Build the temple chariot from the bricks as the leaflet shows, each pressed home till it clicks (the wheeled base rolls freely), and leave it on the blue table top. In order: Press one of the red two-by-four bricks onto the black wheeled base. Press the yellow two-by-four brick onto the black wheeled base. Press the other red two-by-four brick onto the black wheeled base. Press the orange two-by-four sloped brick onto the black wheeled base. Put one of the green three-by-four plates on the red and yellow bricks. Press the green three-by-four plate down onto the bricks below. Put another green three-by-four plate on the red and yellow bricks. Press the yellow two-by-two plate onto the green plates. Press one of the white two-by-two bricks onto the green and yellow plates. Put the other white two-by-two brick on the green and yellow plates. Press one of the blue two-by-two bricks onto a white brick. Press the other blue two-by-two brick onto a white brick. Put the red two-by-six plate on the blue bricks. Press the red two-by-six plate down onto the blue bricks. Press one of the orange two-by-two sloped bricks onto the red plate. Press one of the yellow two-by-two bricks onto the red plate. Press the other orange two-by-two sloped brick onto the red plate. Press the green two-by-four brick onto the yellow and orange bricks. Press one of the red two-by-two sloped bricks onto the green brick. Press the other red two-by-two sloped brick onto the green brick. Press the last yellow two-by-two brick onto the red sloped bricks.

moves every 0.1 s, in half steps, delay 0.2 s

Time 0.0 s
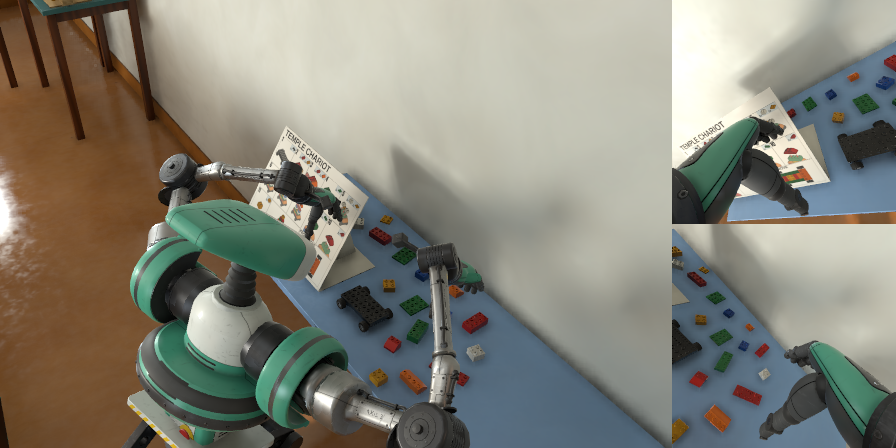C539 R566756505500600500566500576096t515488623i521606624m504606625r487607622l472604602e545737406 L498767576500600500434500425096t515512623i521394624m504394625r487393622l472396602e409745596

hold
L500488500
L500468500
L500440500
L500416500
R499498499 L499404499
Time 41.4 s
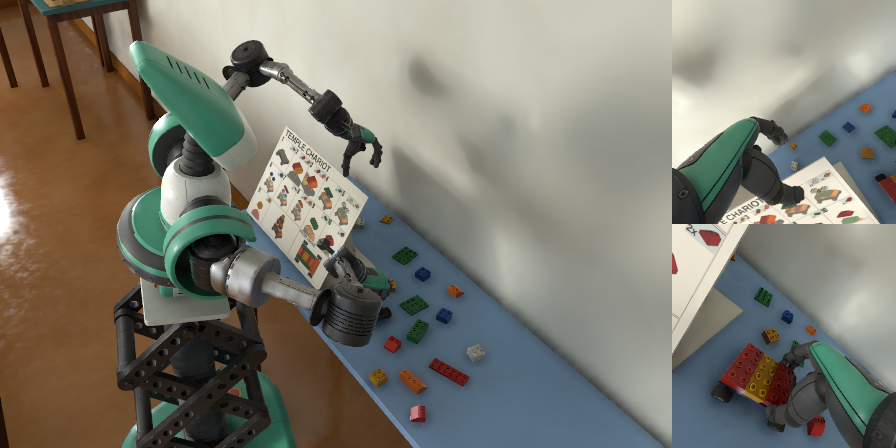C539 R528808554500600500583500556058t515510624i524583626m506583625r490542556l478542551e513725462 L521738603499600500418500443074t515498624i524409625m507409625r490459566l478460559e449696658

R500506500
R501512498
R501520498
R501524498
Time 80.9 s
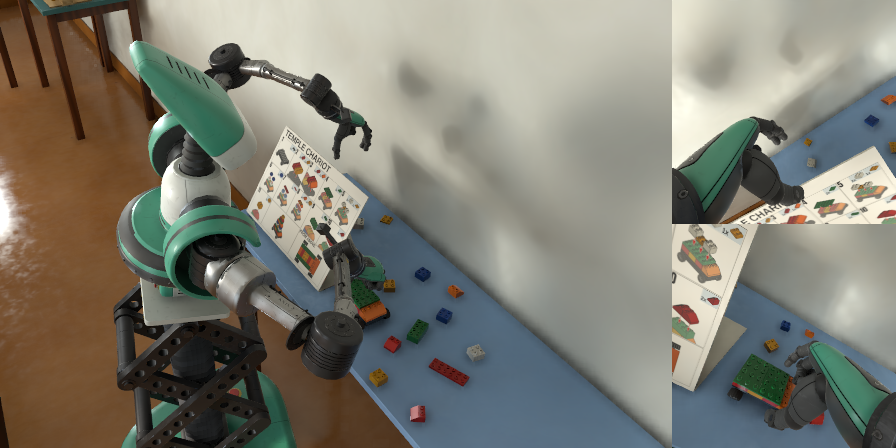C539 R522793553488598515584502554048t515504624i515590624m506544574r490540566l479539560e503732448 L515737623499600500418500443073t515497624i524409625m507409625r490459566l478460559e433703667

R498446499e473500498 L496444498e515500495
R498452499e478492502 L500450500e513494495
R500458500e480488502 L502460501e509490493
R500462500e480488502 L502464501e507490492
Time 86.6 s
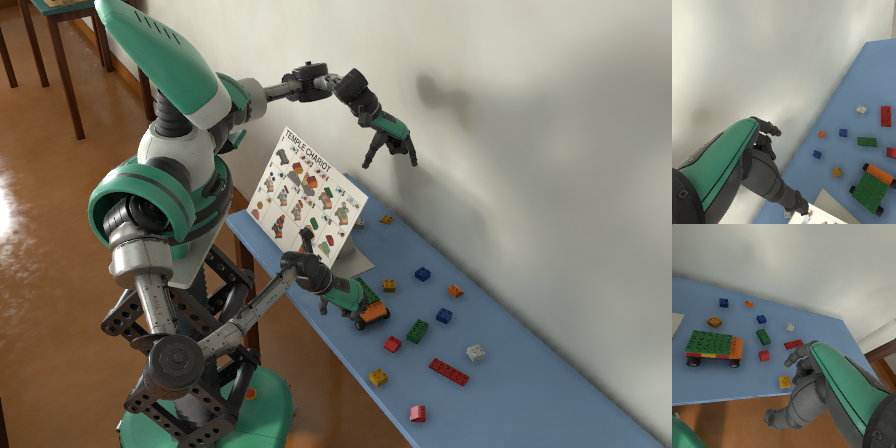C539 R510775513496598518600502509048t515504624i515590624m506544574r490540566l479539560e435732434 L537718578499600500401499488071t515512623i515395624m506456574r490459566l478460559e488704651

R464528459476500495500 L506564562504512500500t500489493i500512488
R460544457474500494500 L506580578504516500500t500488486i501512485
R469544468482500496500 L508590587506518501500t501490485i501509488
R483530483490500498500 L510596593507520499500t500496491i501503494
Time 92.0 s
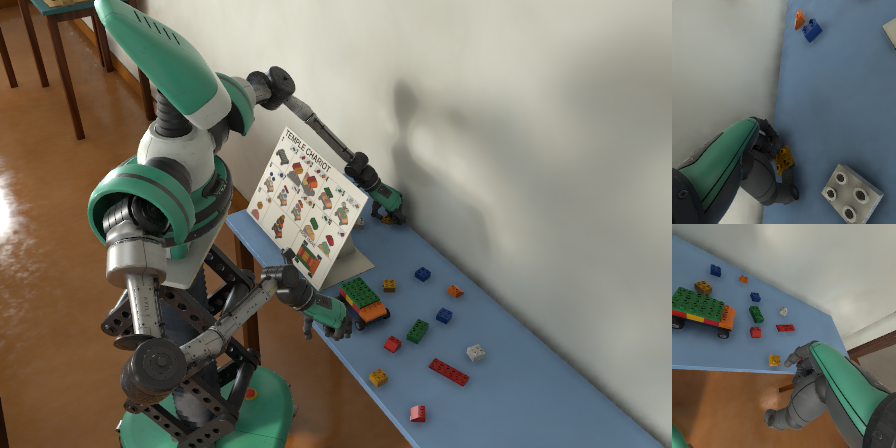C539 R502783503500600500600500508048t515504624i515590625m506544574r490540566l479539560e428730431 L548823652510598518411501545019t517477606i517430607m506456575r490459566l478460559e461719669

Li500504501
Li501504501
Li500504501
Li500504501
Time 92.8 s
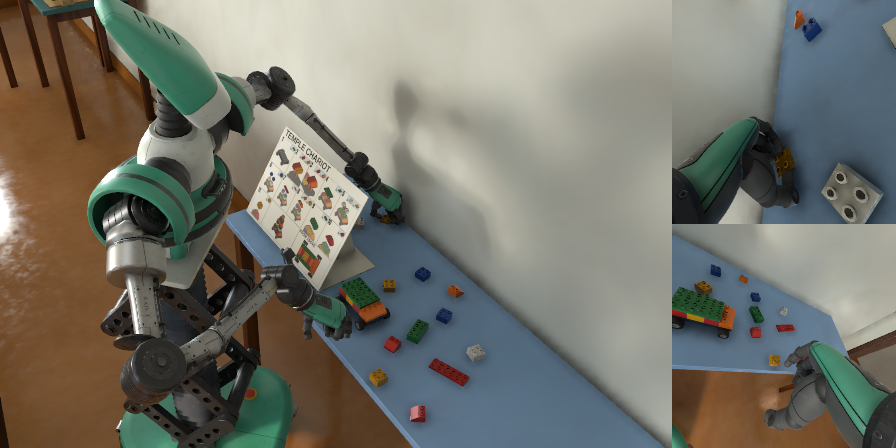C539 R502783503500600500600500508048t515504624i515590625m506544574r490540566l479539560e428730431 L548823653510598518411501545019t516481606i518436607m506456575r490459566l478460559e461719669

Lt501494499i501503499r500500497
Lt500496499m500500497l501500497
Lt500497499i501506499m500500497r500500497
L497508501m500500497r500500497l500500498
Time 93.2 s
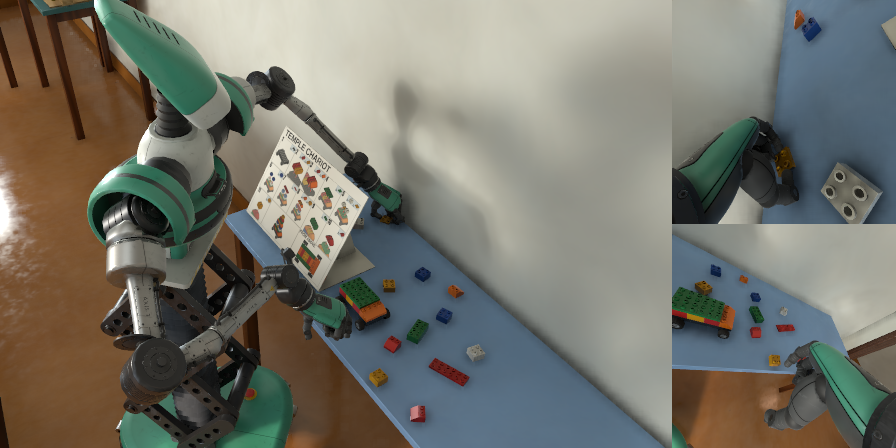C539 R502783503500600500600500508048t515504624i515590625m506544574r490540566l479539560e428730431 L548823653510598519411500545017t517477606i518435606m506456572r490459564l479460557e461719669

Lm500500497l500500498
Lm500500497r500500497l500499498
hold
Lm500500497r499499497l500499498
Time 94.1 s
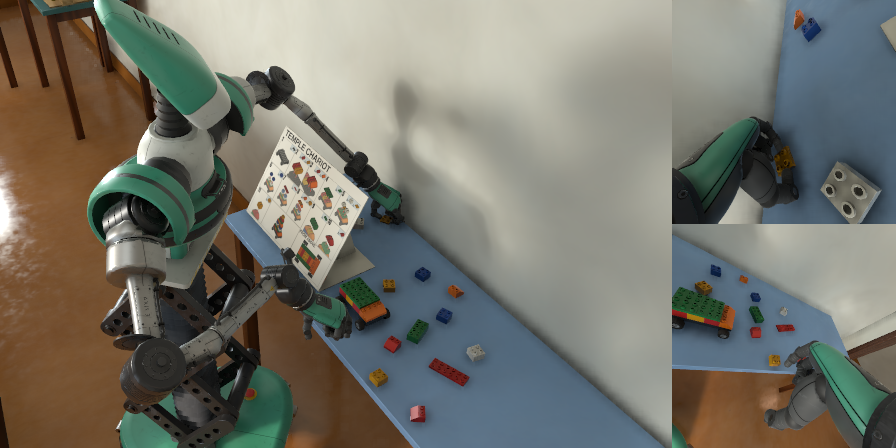C539 R502783503500600500600500508048t515504624i515590625m506544574r490540566l479539560e428730431 L547822653509598519411500545017t517477607i518435607m506456564r490459557l478459552e461718669

L518432471500492500500t499501499i500504499m500500501r500499501l500500501
L532422446500484500500m500500503r500500502l501501502
L547418423500476500500r500500503
L556422409500470500500t500498499
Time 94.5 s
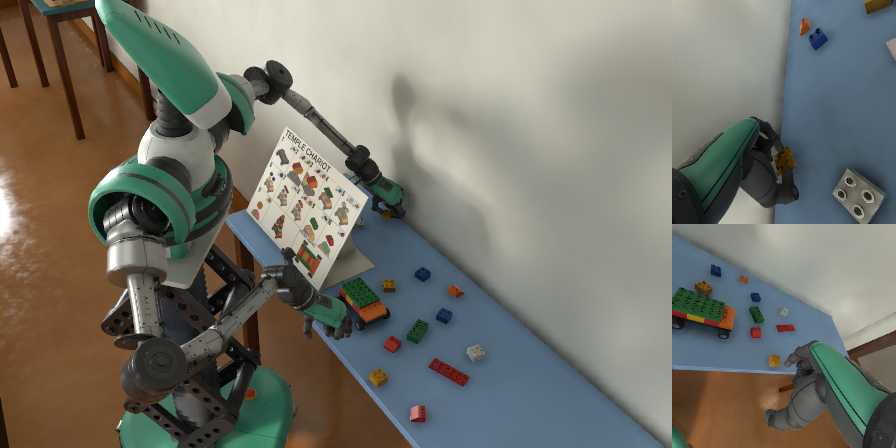C539 R502783503500600500600500508048t515504624i515590625m506544574r490540566l479539560e428730431 L550812649509598519409500542018t516478606i518436608m506455564r490458557l478458552e459714671

L561426398500468500500t500497499i501504498r500500501
L556430394500466500500m500500499r500500499l500500499
L542436385500464500500t500497499i501505497m500500498r500499498l500499498e565530451
L524446377502462501500
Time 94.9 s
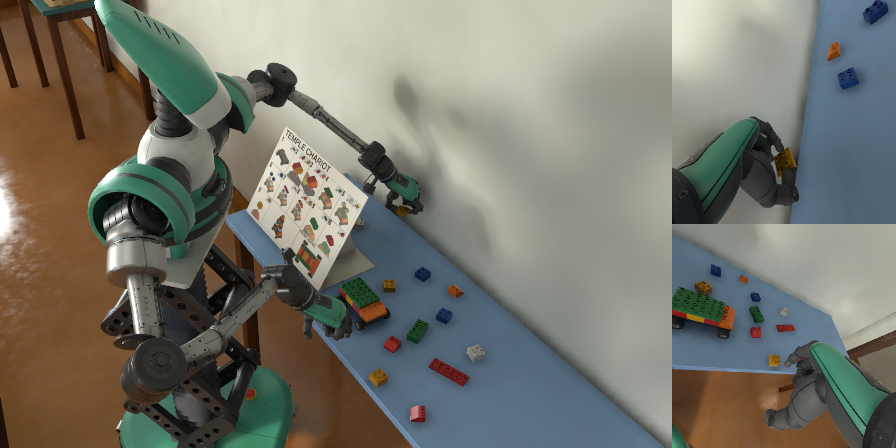C539 R502783503500600500600500508048t515504624i515590625m506544574r490540566l479539560e428730431 L559798634505598520403500525018t516478606i518436608m506455566r490458559l479459553e464717668

L496462370502460501500m500500498r500499498
L469482371502458501500t499497498i501506497
L442502378502460501500
L425518386502464501500e535542435
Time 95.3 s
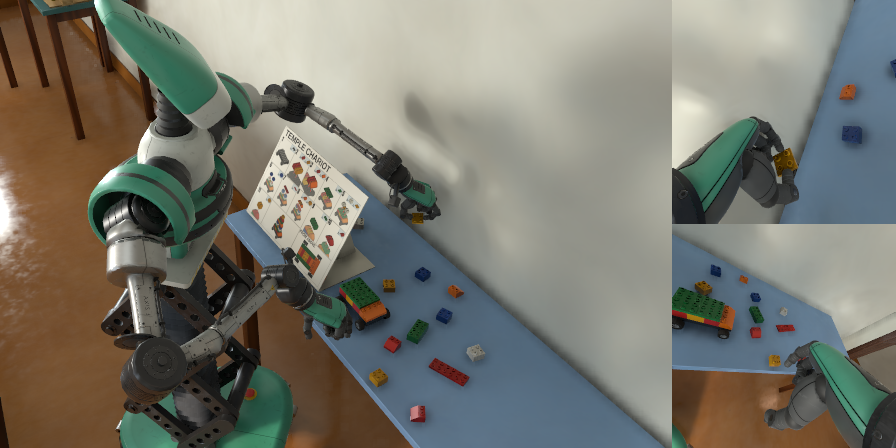C539 R502783503500600500600500508048t515504624i515590625m506544574r490540566l479539560e428730431 L563787606499598520400500495017t517478607i518435607m506455564r490457557l478458552e479726653

L409532396502466501500e525544437
L403536404502468501500e519548436
L401540410502470501500e510552432
L404540411501472503500e506552426
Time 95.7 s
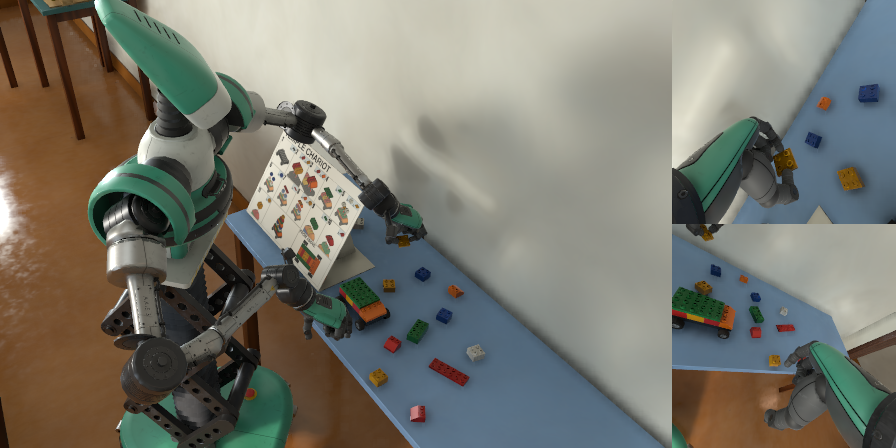C539 R502783503500600500600500508048t515504624i515590625m506544574r490540566l479539560e428730431 L548790584494598520405500470017t516477607i518435607m506455563r490457556l478458551e485735641

L412542419501474503500e500550425
L424540431501476503500e496546432
L447538453500484500500
L467532471500490500500i501505498
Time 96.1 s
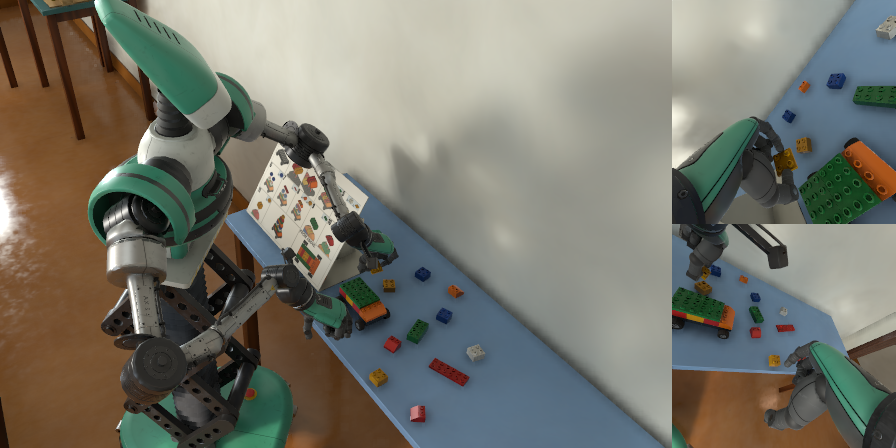C539 R502783503500600500600500508048t515504624i515590625m506544574r490540566l479539560e428730431 L531797569491598518411500454017t516477607i518435607m506455563r490457556l478458551e486743630

L487520490t499498499
L495508496t499500499i501503499m500500501
Lm500500502r500501502l500501501
Lm500501503l500501502
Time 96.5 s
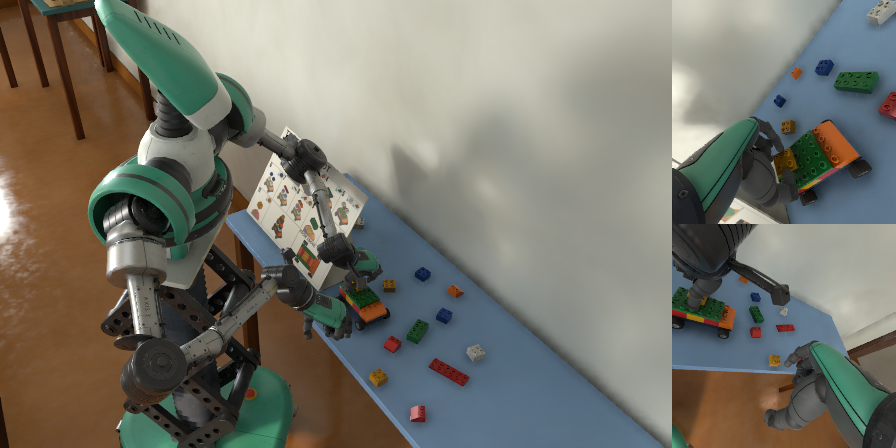C539 R502783503500600500600500508048t515504624i515590625m506544574r490540566l479539560e428730431 L523803562489598518416500446017t516477607i518435608m506455563r490457556l478458551e484748622

Lm500501503r500501503
Ll501500502
hold
hold
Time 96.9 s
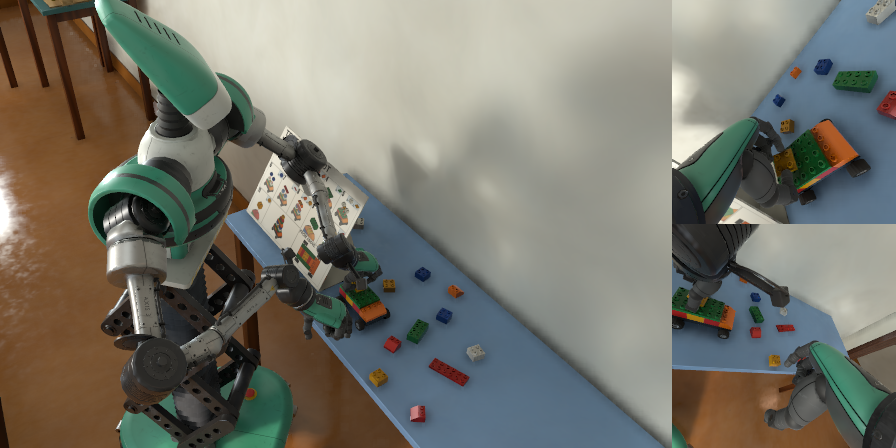C539 R502783503500600500600500508048t515504624i515590625m506544574r490540566l479539560e428730431 L523803562489598518415500447017t516478606i518436608m506456567r490458560l479459554e484748622

L499500502493500497500
L499500502483498490500
L497500501471496482500
L498502499464496477500
L497502501463496476500
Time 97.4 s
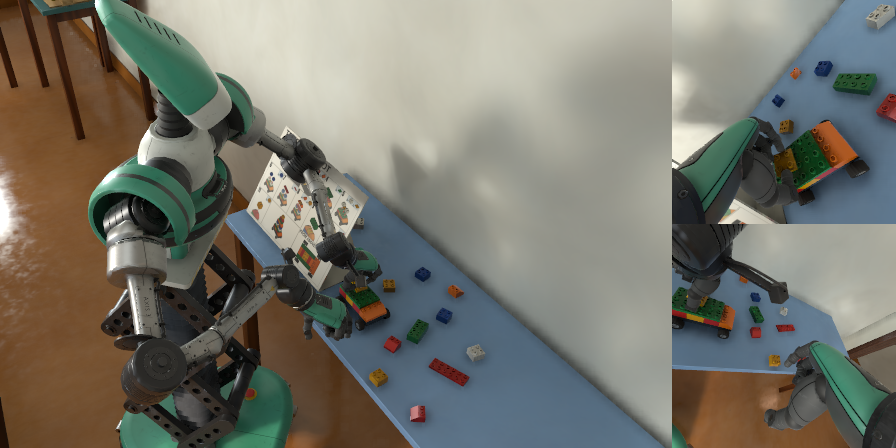C539 R502783503500600500600500508048t515504624i515590625m506544574r490540566l479539560e428730431 L523803561493599510416500446017t516478606i518436608m506456567r490458560l479459554e482749627

L497502501463496476500m500500501
L498502499470496479500
L498502499480498486500
L500502500490500493500t501500500
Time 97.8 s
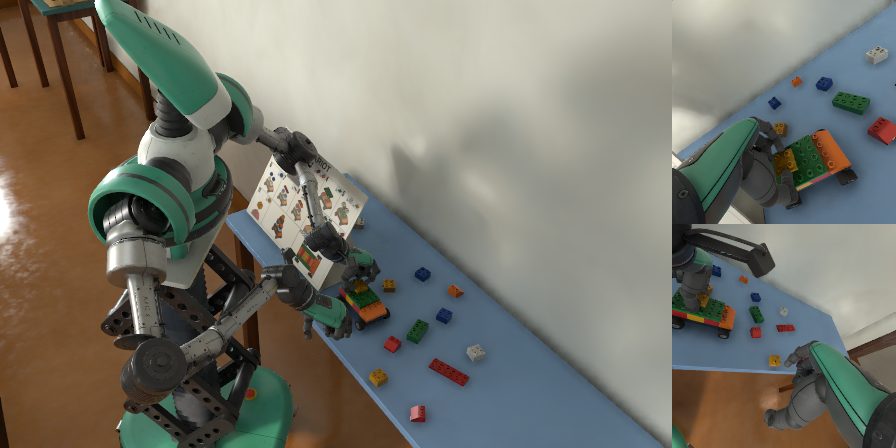C539 R502783503500600500600500508048t515504624i515590625m506544574r490540566l479539560e428730431 L524804560510598484417499444017t516478606i518436607m506456567r490458560l479459554e475749637

hold
L500500500t501498500i500504499
hold
hold
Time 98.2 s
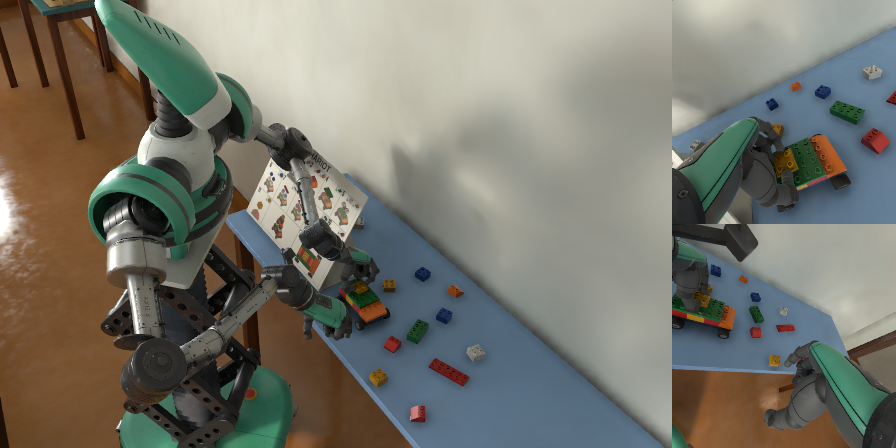C539 R502783503500600500600500508048t515504624i515590625m506544574r490540566l479539560e428730431 L524804560514597478418499443017t516479607i518436607m506456568r490458560l479459554e474749639

hold
hold
L500504500496502500500e502492505
L500508500494504499500
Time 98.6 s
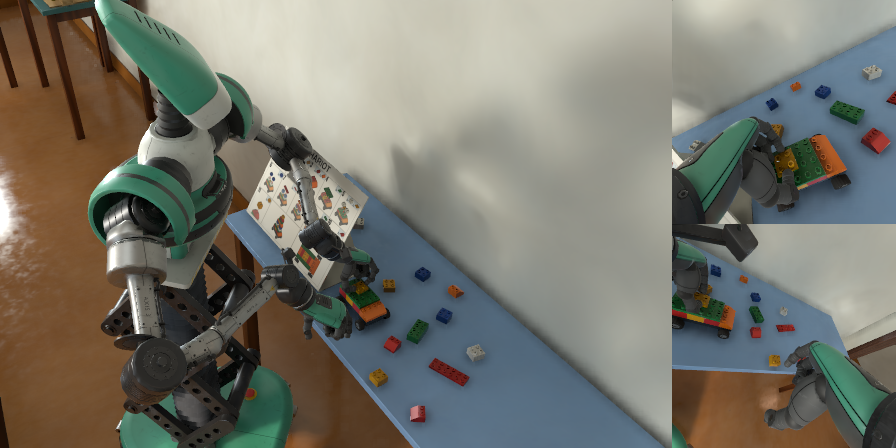C539 R502783503500600500600500508048t515504624i515590625m506544574r490540566l479539560e428730431 L524804560514597478418499443017t517478608i518436608m506456568r490458560l479459554e474749639

L502508501496504500500
L501506503497504501500
L502502501497504501500
L500502500
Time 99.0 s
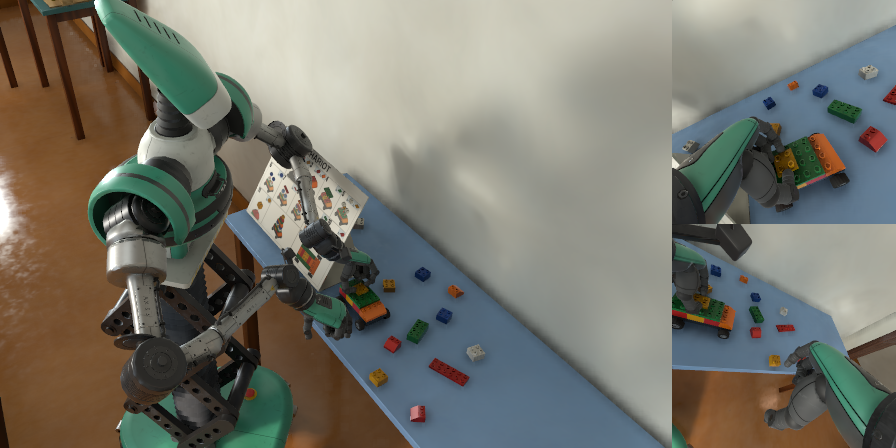C539 R502783503500600500600500508048t515504624i515590625m506544574r490540566l479539560e428730431 L524806560514596475416498445017t517478608i518436608m506456568r490458560l479459554e474748640

L500502500
L500504500
L498504499
L496504498t498498499
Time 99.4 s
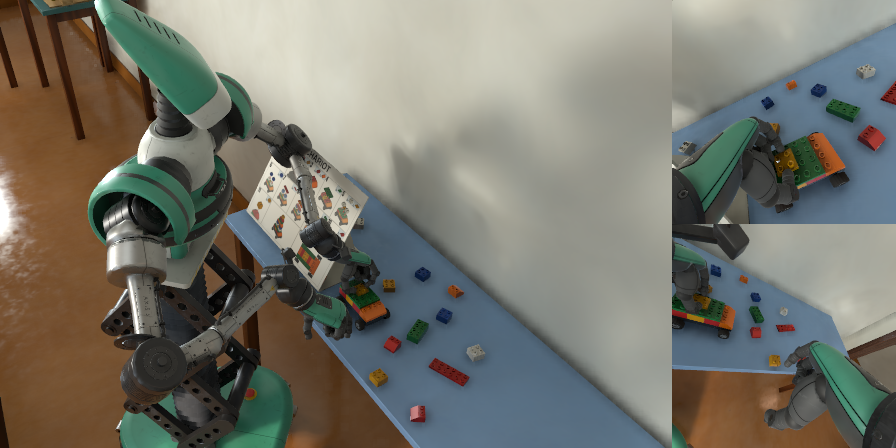C539 R502783503500600500600500508048t515504624i515590625m506544574r490540566l479539560e428730431 L524806560513596474416497447017t517478608i518436608m506456568r490458560l479459554e474748641

L496506498t498498498i501505497m500500499
L498510499t498497498r500500499l500500499
L500512500t499497498i501506497m500499498r499500498
L499512502t499496499m500500497r499499497l500500498
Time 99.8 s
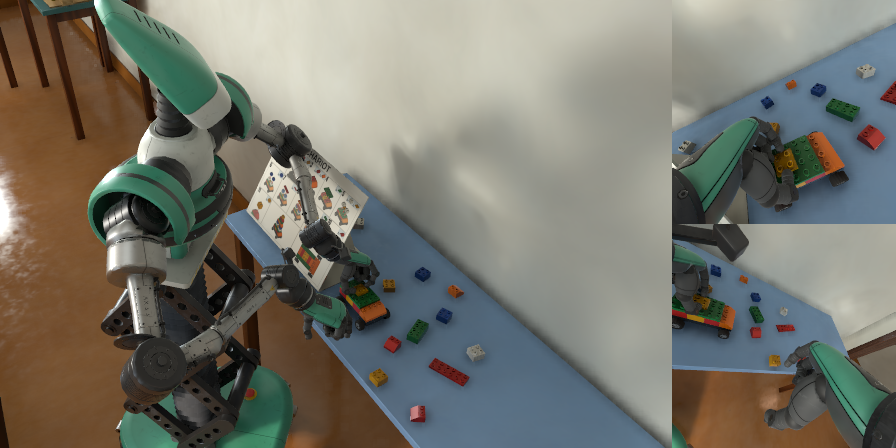C539 R502783503500600500600500508048t515504624i515590625m506544574r490540566l479539560e428730431 L524806560513596474416497447017t516478607i518436607m506456567r490458560l479459554e473748641

Li501507498m500500497l500499498
L499506502m500499498r500499498
Lt499496498m500499498
Ll500500499
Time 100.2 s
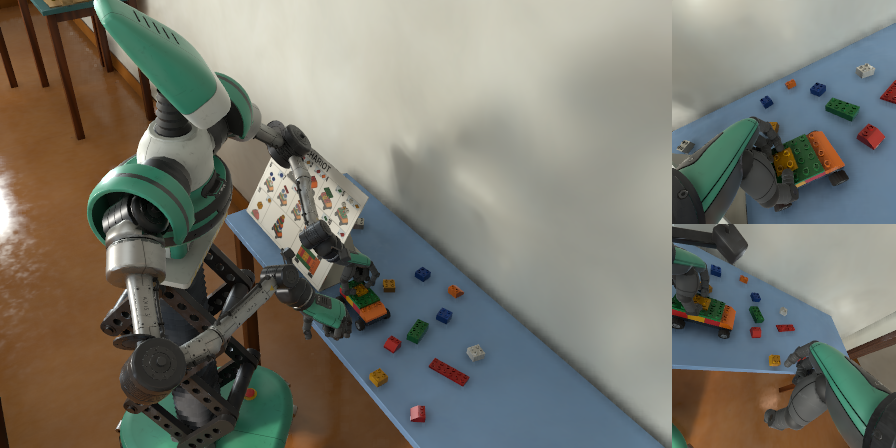C539 R502783503500600500600500508048t515504624i515590625m506544574r490540566l479539560e428730431 L524807560513596474416497447017t517477608i518435607m506456564r490457557l478458552e473748641

hold
hold
L501502503t499498499i500504499
L501500503t500501500i500501500
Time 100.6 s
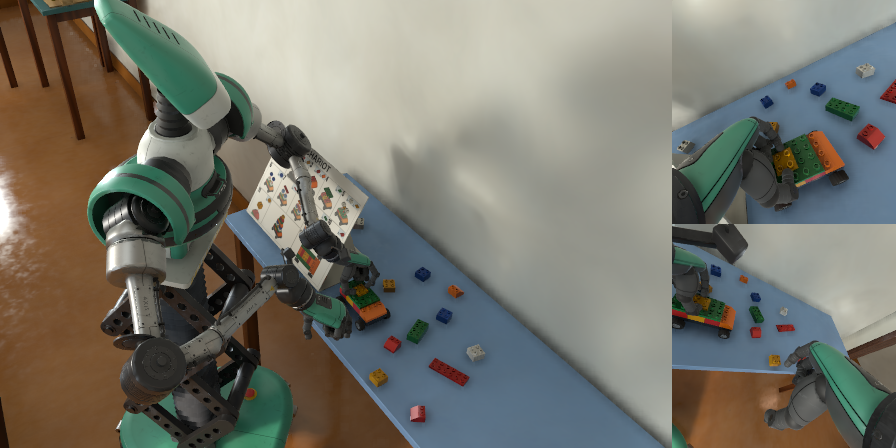C539 R502783503500600500600500508048t515504624i515590625m506544574r490540566l479539560e428730431 L524807560513596474416497447017t517477608i518435607m506455563r490457556l478458551e473748641

Li500499500
L500498500t500502500i500498500
L492484494t500502500i500497500
L482474487t500503500i500496500
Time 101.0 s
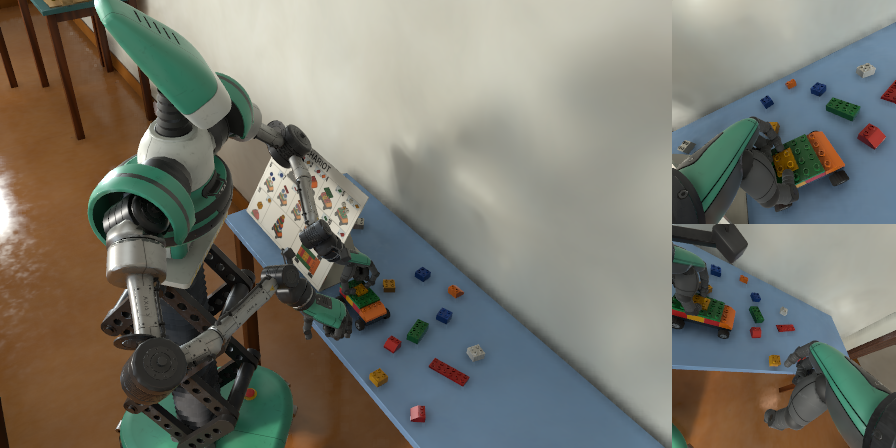C539 R502783503500600500600500508048t515504624i515590625m506544574r490540566l479539560e428730431 L524807560513596474416497446019t517478608i518434608m506455563r490457556l478458551e473748641

L474482479t499503499i499493500m500501505r500500503l500500503
L469502477t500501499m500502507r500501504l500501503
L477518483t500499499m500501509l501502506
L490524493m500500506r500502506l501501504
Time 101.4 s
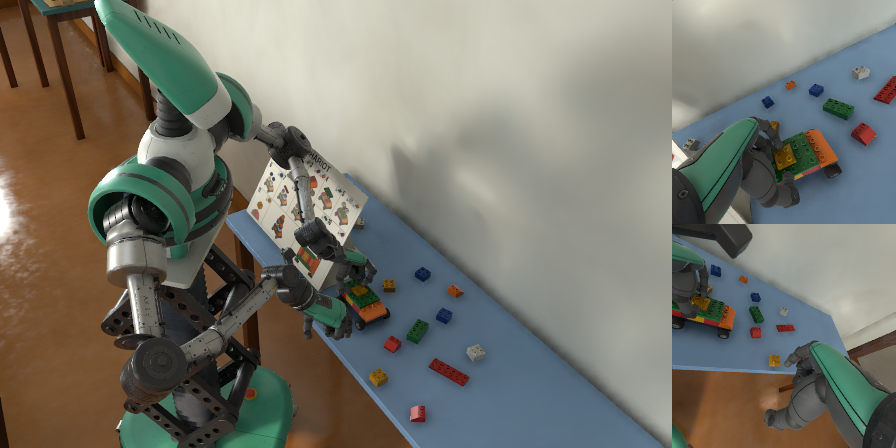C539 R502783503500600500600500508048t515504624i515590625m506544574r490540566l479539560e428730431 L519804556513596474416497446025t516481607i517428608m506456567r490458559l478459553e473750639

L498524499m500499504l500500503
L499526502i499500501r500500503l500500502
L497524503r500500502
L495520502i498498504m500500501
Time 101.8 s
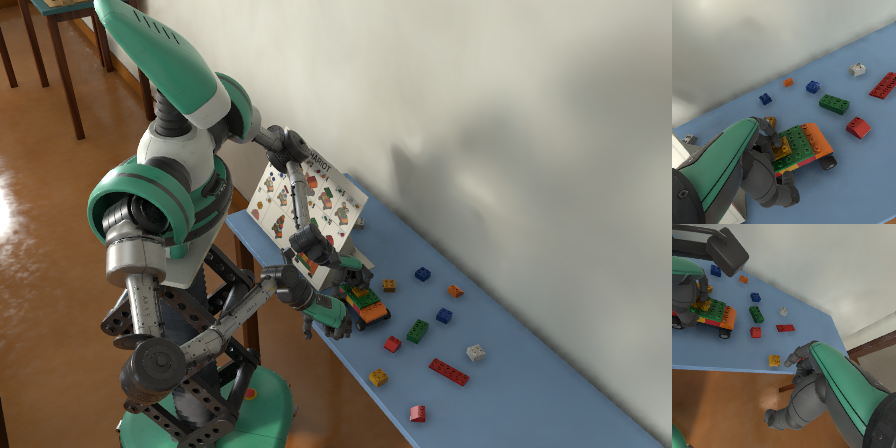C539 R502783503500600500600500508048t515504624i515590625m506544574r490540566l479539560e428730431 L519806555515595474416499446023t516480607i518428605m506456573r490459564l478460558e472751638

L495508502i498497505l501500501e504496502
L496494500e507494503
L497478501i498497505e509492504
L502462501l500501501e509490504
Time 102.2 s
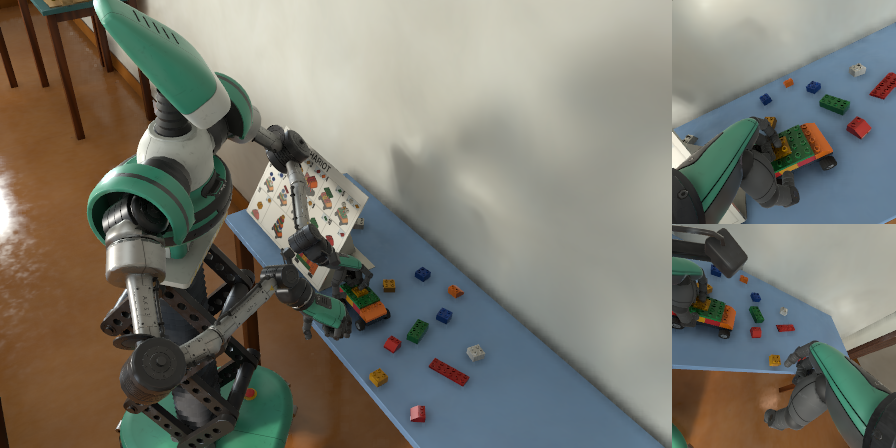C539 R502783503500600500600500508048t515504624i515590625m506544574r490540566l479539560e428730431 L518806556514596474416498446024t516480607i516427608m506456574r490459565l479460559e473751638

L502458501i499500500
L500468500i500502498
L498484499
Li500501498
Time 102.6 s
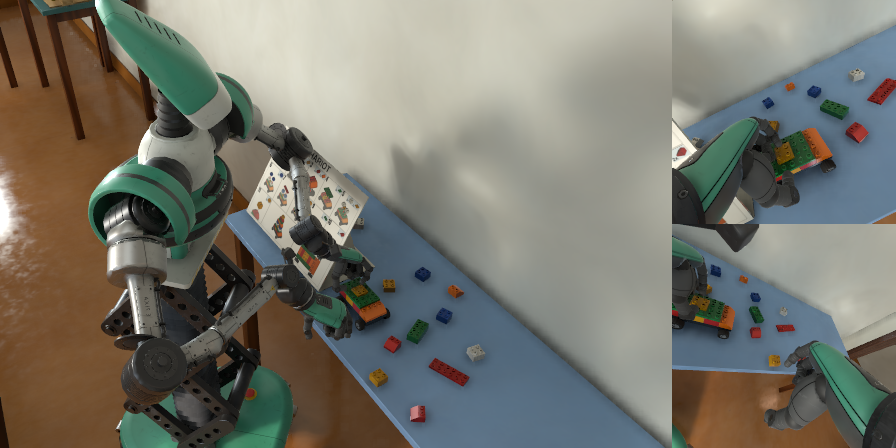C539 R502783503500600500600500508048t515504624i515590625m506544574r490540566l479539560e428730431 L518799556513596474416497446024t516480607i516425609m506456574r490459566l478461560e474749639

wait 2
Lt500500501i500499502m500500501
Lt501505508i500492510m499499511
Lt502515516i503481517m499490532
Lt499525515i506473513m499462546
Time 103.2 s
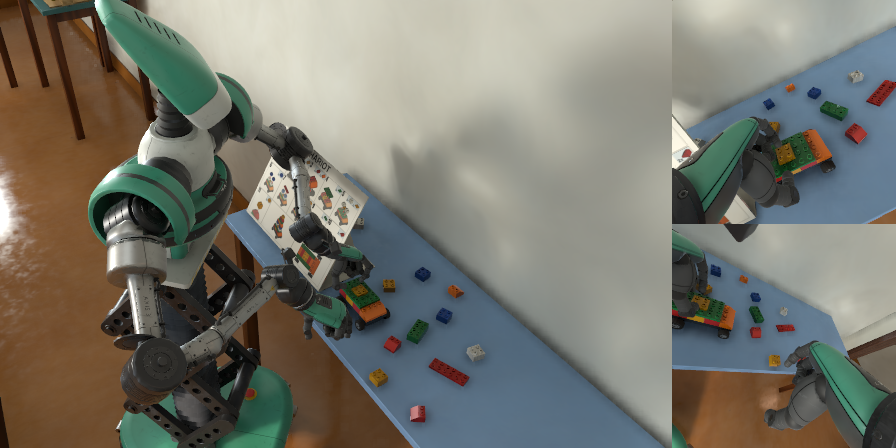C539 R502783503500600500600500508048t515504624i515590625m506544574r490540566l479539560e428730431 L518798556513596474416497447024t516480607i516425609m506456575r490459566l478461560e474749639

Lt498525508i506481506m501441537
Lt500516501i503492501m501456518
Lt499507499i502497500m501475502
Lt499504499i502497499m500489499
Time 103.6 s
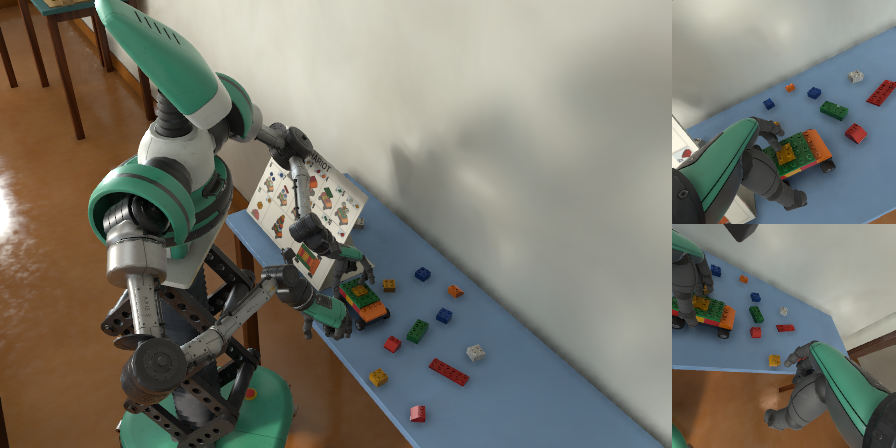C539 R502783503500600500600500508048t515504624i515590625m506544574r490540566l479539560e428730431 L518798556513596474416497447093t516509624i522397625m506405626r490459566l478461560e474749639

hold
Lt499499500i501501500m500501500
L510490507500506500500t500488501i500505500m500510500
L524476515502518501500t500483502i500509500m500513501
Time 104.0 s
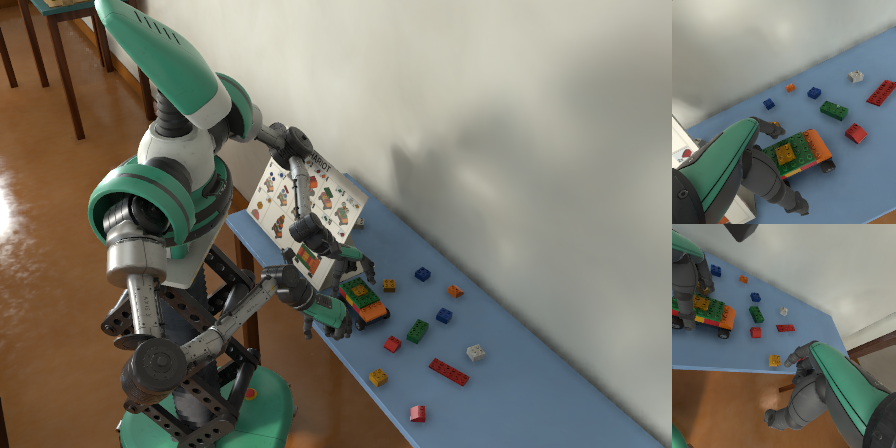C539 R502783503500600500600500508048t515504624i515590625m506544574r490540566l479539560e428730431 L518798556513596474416497447096t515512623i524398626m506395625r490459566l478461560e474749639

L545456527504532502500t500485501i500507499m500513500
L561442539505548503500t500488500m500512500
L577426549507560503500t500496500i500506499m500505500
L585416555508568502500t500496500i500509500m500505500
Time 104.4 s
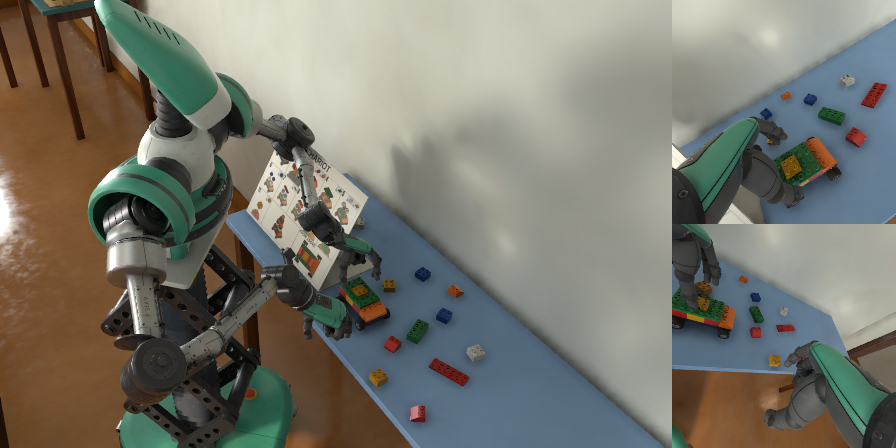C539 R502783503500600500600500508048t515504624i515590625m506544574r490540566l479539560e428730431 L526791560507596475406497465069t515494625i523408626m506412625r490459566l478461560e476741647

L587414560508574502500i500504500
L585418568507578499500i500504500e490414550
L572432578508580497500t500494500m500503500l501500499
L556448588506580496500t500499500m500501500l501500500
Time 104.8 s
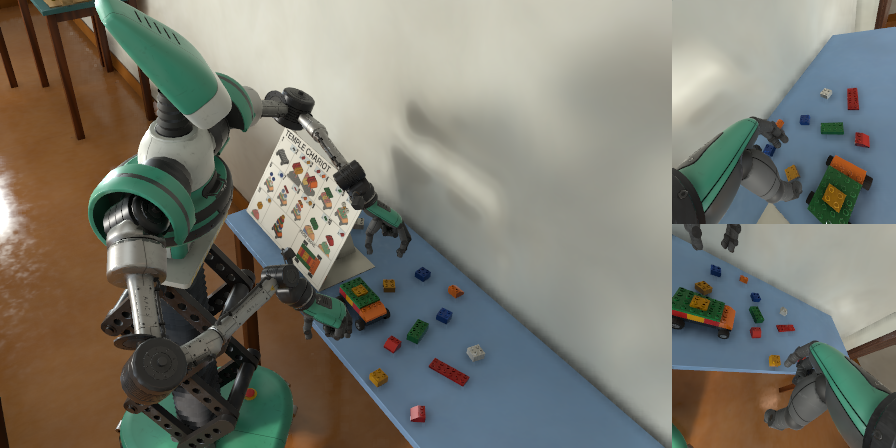C539 R502783503500600500600500508048t515504624i515590625m506544574r490540566l479539560e428730431 L542775572494598481401497514060t515490625i523415626m506416625r490459566l478461560e475724659

L534476597505578494500t500495500i500502500m500503500l500500499
L515498606503576493500t500502500i501500500m500499500l500500501
L490526612505572494500
L470546612505566494500i500499500
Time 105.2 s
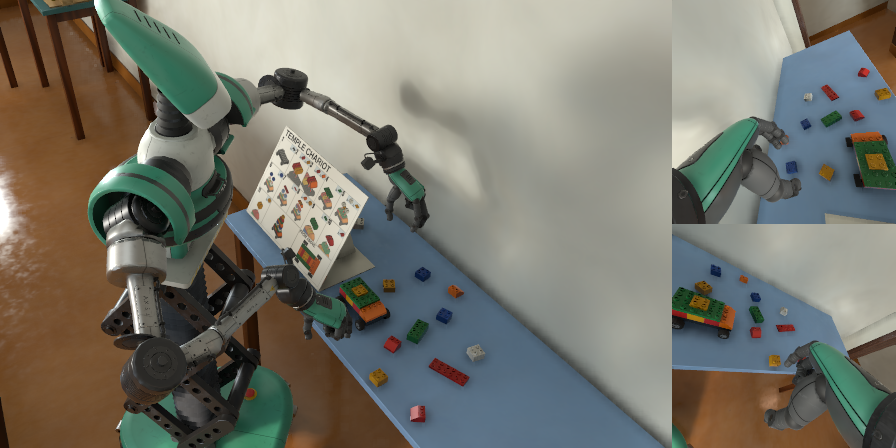C539 R502783503500600500600500508048t515504624i515590625m506544574r490540566l479539560e427730431 L549769592490599491422498563054t515487625i524418626m506418625r490459566l479461559e470715665

L454564609503558493500
L446572603503552493500
L443576599503548495500
L441576598503548495500
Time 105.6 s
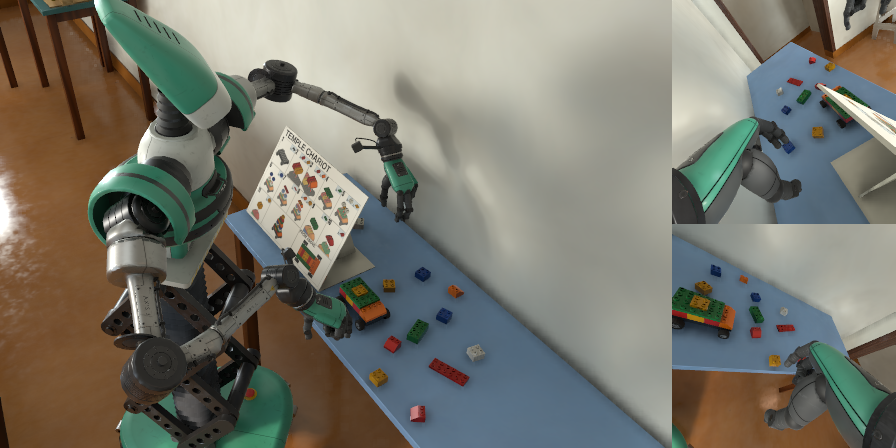C539 R502783503500600500600500508048t515504624i515590625m506544574r490540566l479539560e427730431 L542780614493600497454499589057t515489625i524417626m506417625r490459566l479461560e462713670

L441576598501546494500
L442574597501546494500
L446572592500542496500
L452568579500538496500
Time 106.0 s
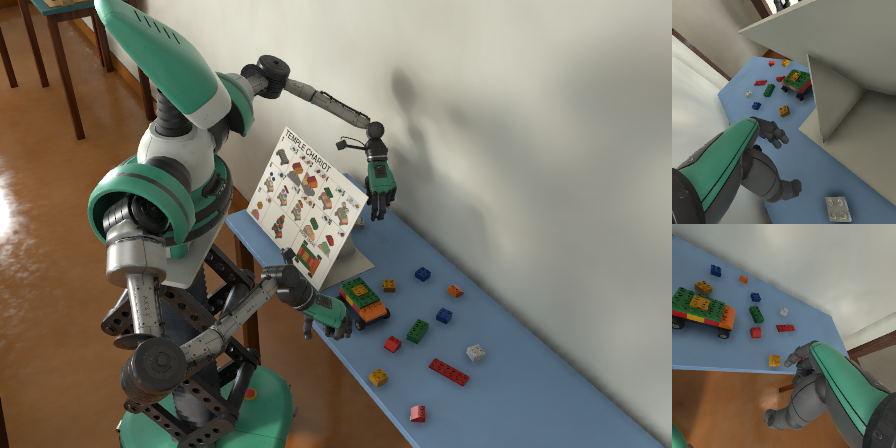C539 R502783503500600500600500508048t515504624i515590625m506544574r490540566l479539560e427730431 L530796634497600500484500599057t515489625i524417626m506417625r490459566l479461560e458712672

L462562562500530496500
L477550540502520496500
L488534521501510498500
L495518506
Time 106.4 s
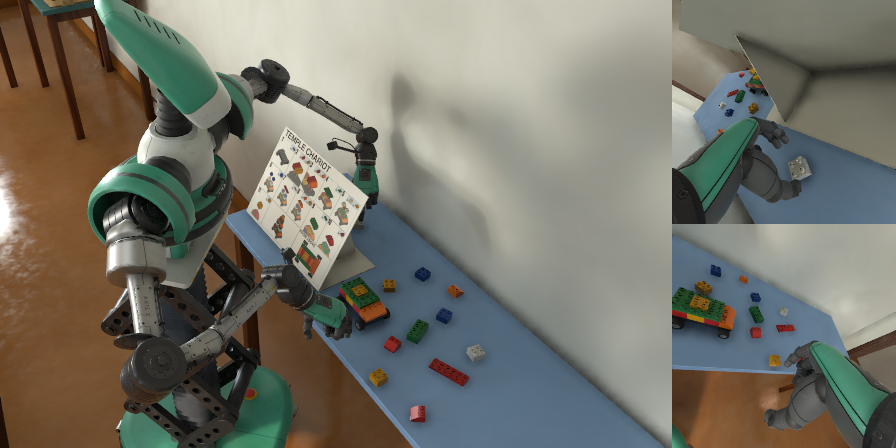C539 R502783503500600500600500508048t515504624i515590625m506544574r490540566l479539560e428730431 L523808647500600499505501600058t515489625i524417626m506417625r490459566l479461560e458716671

hold
L500498500502500501500
L500498500
hold
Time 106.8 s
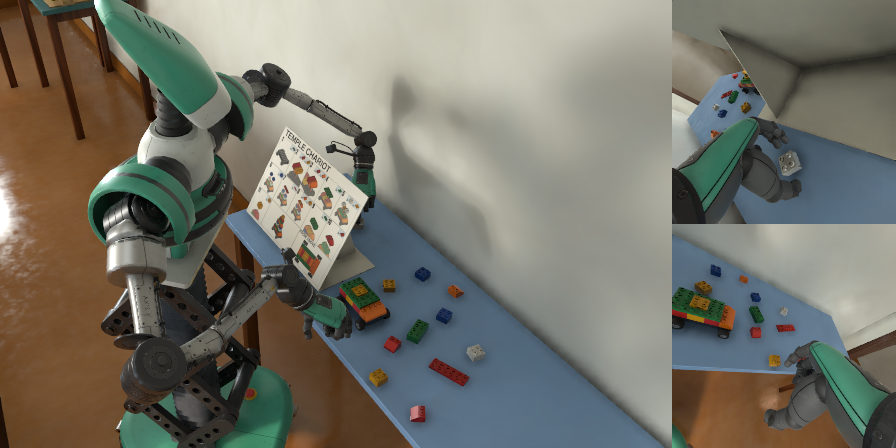C539 R502783503500600500600500508048t515504624i515590625m506544574r490540566l479539560e428730431 L522811648500600500507500600058t515489625i524417626m506417625r490459566l479461560e458717671

hold
hold
L507510490500502500500t500495500i500505500m500505500
L512522484498504499500
L510530487t500495500i500505500m500505500
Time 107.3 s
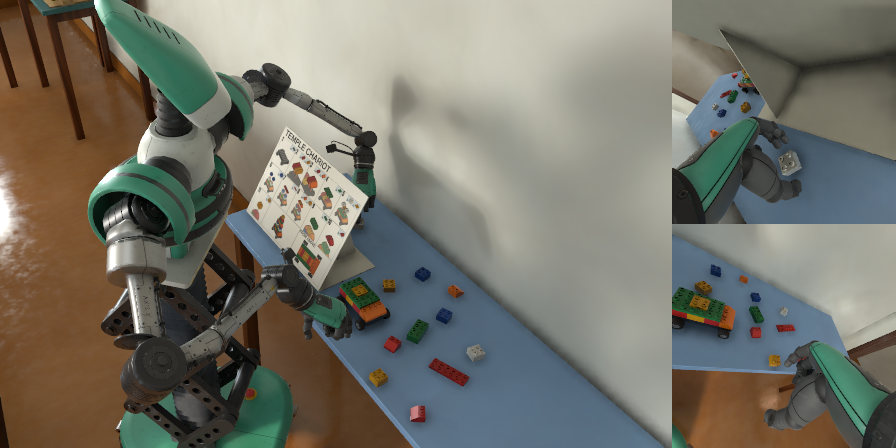C539 R502783503500600500600500508048t515504624i515590625m506544574r490540566l479539560e428730431 L522811648500600500507500600057t515489625i524417626m506417625r490459566l479461560e458717671

L504528495t500496500i500505500m500505500
L500518500t500496500i500505500m500505500
Lt500496500i500505500m500505500
Lt500496500i500506500m500505500
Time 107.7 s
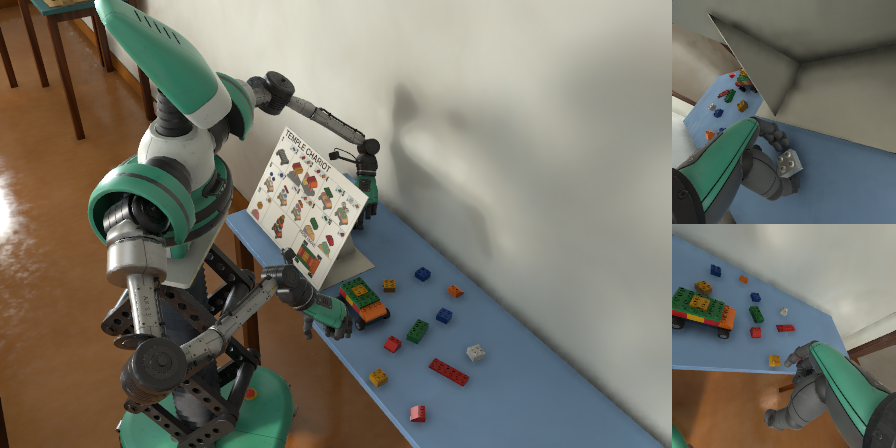C539 R503783503500600500600500508048t515504624i515590625m506544574r490540566l479539560e428730431 L524816646500600499509501600043t515482625i524425626m506425625r490459566l479461560e461723668

Lt500496500i500506500m500505500
Lt500495500i500506500m500505500
Lt500495500i500506500m500505500
Lt500495500i500506500m500505500
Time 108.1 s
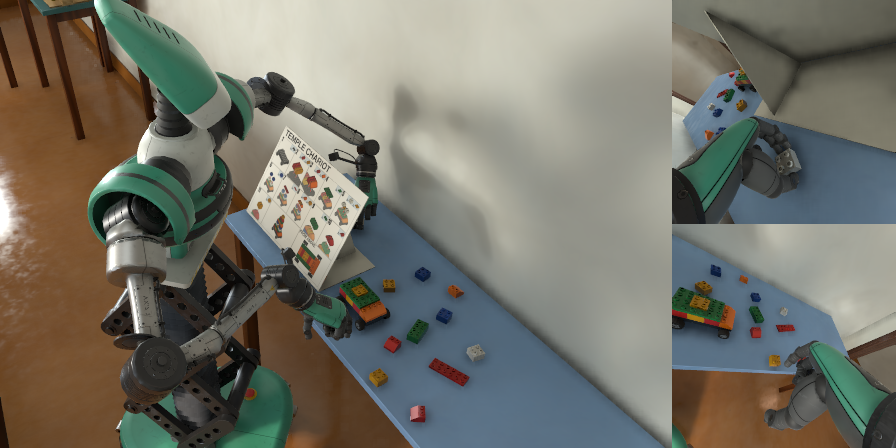C539 R502783503500600500600500508048t515504624i515590625m506544574r490540566l479539560e428730431 L524816646500600499509501600032t515478625i524432626m506431625r490459566l479461560e461723668

Lt500498500i500502500m501500500l500500499
Lt501487497i499506498m500504498r500500499l500500498
L500496500t502475492i498511496m500509496r500500497l501500497
L500478500t503469489i498515495m499514495
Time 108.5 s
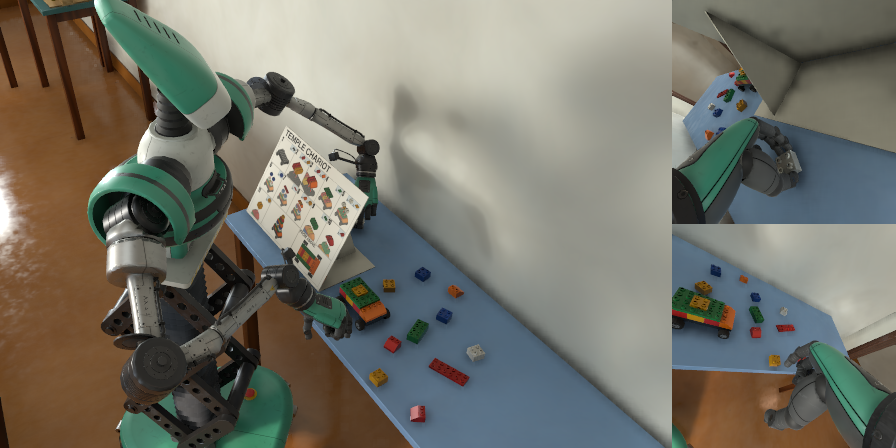C539 R502783503500600500600500508048t515504624i515590625m506544574r490540566l479539560e428730431 L524816646500600499509501600028t515477625i524434626m506433625r490459565l478461559e461723668

L501454498m499513495r500500497l501499497
L503428495500496500500t503471489i498517494m499515494r500500497
L505412489500494500500l501500498
L510400478500488500500r500500497l500500498
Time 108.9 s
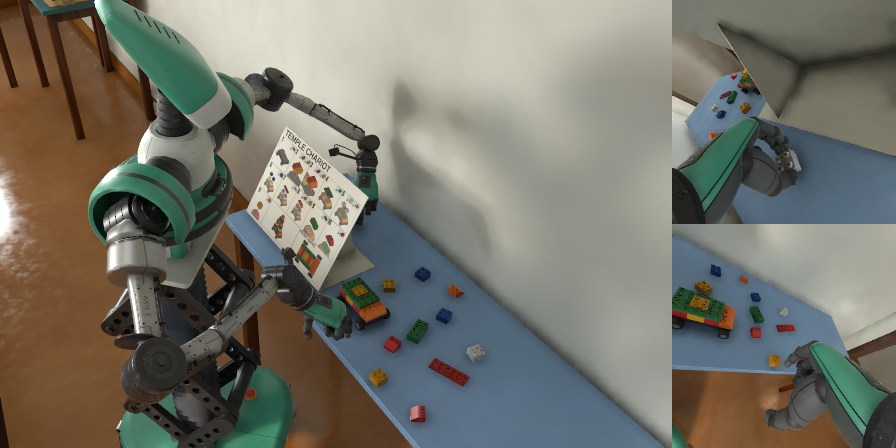C539 R502783503500600500600500508048t515504624i515590625m506544574r490540566l479539560e428730431 L524808645500600500508500600026t515474624i524434626m506433625r490459562l479460556e459718670

L514396465500482500500
L524402443500470500500t503470490r500499497l500500498
L533410425500460500500
L541420407499450502500r500499498l500499498
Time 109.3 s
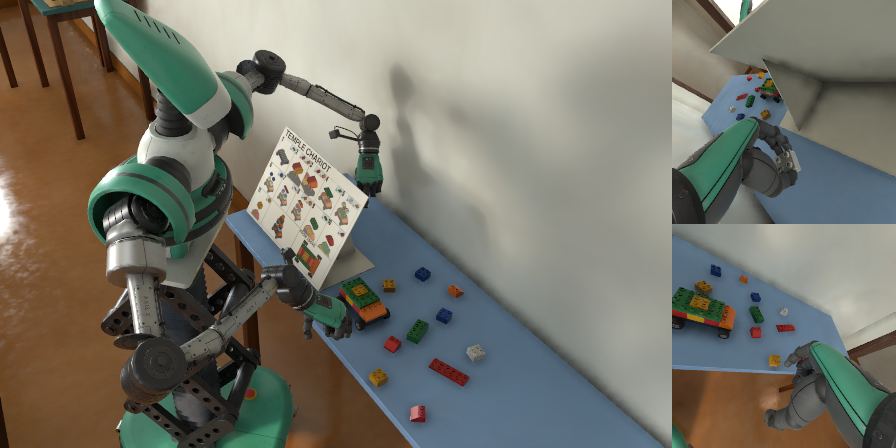C539 R502783503500600500600500508048t515504624i515590625m506544574r490540566l479539560e428730431 L526791640501600500498500600026t515475624i524434625m506434625r490460559l479460554e455709673

L545426398498444499500
L546432391498440499500
L545436389500438500500i498516495r499499499l500499499
L542440387500436500500e535524486
